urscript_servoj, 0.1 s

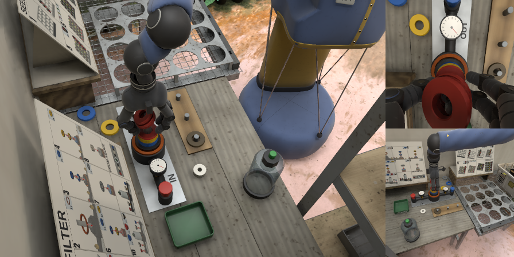R joints -22 132 0 86 -65 40 -2, 668 -766 138, 0 1 -100, -26 97 1, 43, tips 0 -32 177, 15 38 180, -15 28 177. Torso joints 455. Base. Camera 1248 -737 981, -56 9 -82, 7 100 7
servoj([-0.3821, 2.2986, 0.0010, 1.4956, -1.1306, 0.7056, -0.0287])
rq_move(183)
set_thumb([0.000, -0.032, 0.177])
set_index([0.015, 0.038, 0.180])
set_middle([-0.015, 0.028, 0.177])
set_torso([0.455])
set_base([0.000, 0.000, 0.0000])

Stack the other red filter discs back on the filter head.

servoj([-0.3737, 2.2995, 0.0016, 1.5037, -1.1357, 0.6933, -0.0083])
rq_move(178)
set_thumb([0.000, -0.033, 0.177])
set_index([0.015, 0.032, 0.179])
set_middle([-0.015, 0.041, 0.181])
